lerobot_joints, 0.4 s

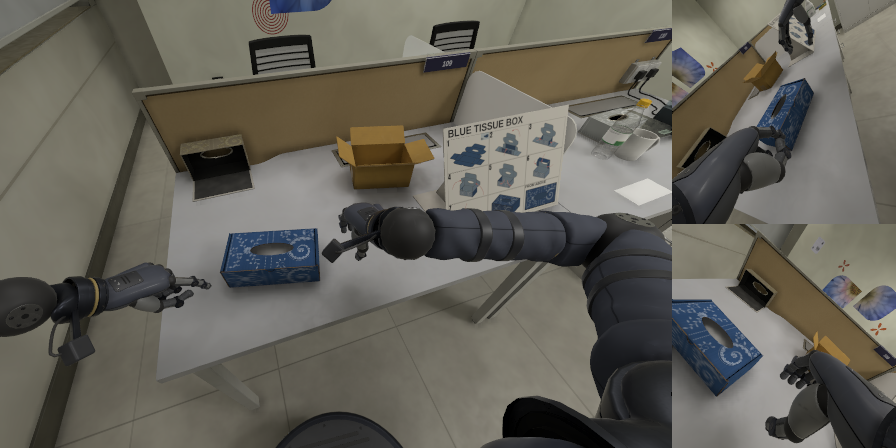R joints 62 50 -76 135 27 -82 74, 472 -129 152, 17 3 -98, 97 14 18, 56, tips 15 12 125, 21 82 126, 4 83 125, -12 82 122, -27 85 109. L joints 30 77 -47 123 82 -40 -14, 429 244 100, 7 -9 -99, -62 78 -11, 0, tips 33 -78 94, 29 -110 122, 5 -40 64, -10 -38 59, -22 -37 54. Torso joints 648. Base. Head -12 48. Camera 127 -17 608, 65 -14 -74, -21 -98 0
{"right_j1.pos": 62.2, "right_j2.pos": 50.0, "right_j3.pos": -76.1, "right_j4.pos": 134.6, "right_j5.pos": 26.9, "right_j6.pos": -82.4, "right_j7.pos": 73.7, "right_grip.pos": 58, "right_thumb_x.pos": 14.8, "right_thumb_y.pos": 11.7, "right_thumb_z.pos": 124.8, "right_index_x.pos": 20.9, "right_index_y.pos": 82.3, "right_index_z.pos": 125.5, "right_middle_x.pos": 3.7, "right_middle_y.pos": 82.7, "right_middle_z.pos": 125.1, "right_ring_x.pos": -12.5, "right_ring_y.pos": 82.4, "right_ring_z.pos": 121.8, "right_little_x.pos": -27.5, "right_little_y.pos": 84.7, "right_little_z.pos": 109.2, "left_j1.pos": 29.8, "left_j2.pos": 77.5, "left_j3.pos": -47.2, "left_j4.pos": 123.2, "left_j5.pos": 81.6, "left_j6.pos": -39.8, "left_j7.pos": -14.4, "left_grip.pos": 0, "left_thumb_x.pos": 32.9, "left_thumb_y.pos": -77.9, "left_thumb_z.pos": 94.2, "left_index_x.pos": 29.0, "left_index_y.pos": -109.8, "left_index_z.pos": 121.5, "left_middle_x.pos": 5.3, "left_middle_y.pos": -40.0, "left_middle_z.pos": 64.0, "left_ring_x.pos": -9.9, "left_ring_y.pos": -37.8, "left_ring_z.pos": 59.1, "left_little_x.pos": -21.9, "left_little_y.pos": -37.4, "left_little_z.pos": 54.3, "t1.pos": 647.8, "forward.pos": 0.0, "left.pos": 0.0, "turn_left.pos": 0.0, "pan.pos": -12.3, "tilt.pos": 48.0}

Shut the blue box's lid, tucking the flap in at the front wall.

{"done": true}
